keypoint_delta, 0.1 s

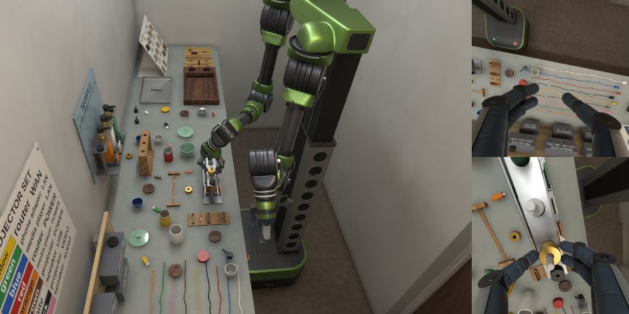R -33 1123 1080, 6 100 0, 100 -6 -8, 32, tips 0 -26 144, 12 23 146, -12 23 146. L 132 872 590, 0 100 0, 20 0 -98, 36, tips 0 27 145, 12 -26 147, -12 -26 147. Base. Camera 1288, 5 69 72, 100 -7 0

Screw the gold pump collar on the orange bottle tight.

R501500496503499476489500537t500500500i500500500m500500500 L500500499501500497499500505t500500500i500500500m500500500
